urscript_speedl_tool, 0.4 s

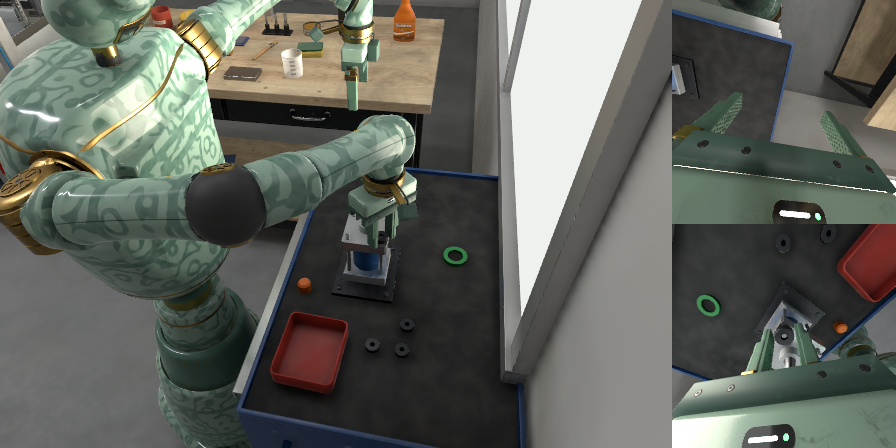R 49 652 613, -1 100 0, -82 -1 -57, 30. L 21 573 989, 0 100 0, 22 0 98, 110. Base. Camera 795, -4 71 70, 100 5 0

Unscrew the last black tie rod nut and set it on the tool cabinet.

speedl(in_tool([0.000, 0.000, 0.000, -0.01, 0.01, 2.25]), a=5) # right
rq_move(185) # right
speedl(in_tool([0.000, 0.000, 0.000, 0.00, 0.00, 0.00]), a=5) # left
rq_move(0) # left
set_base([0.000, 0.000, 0.000])
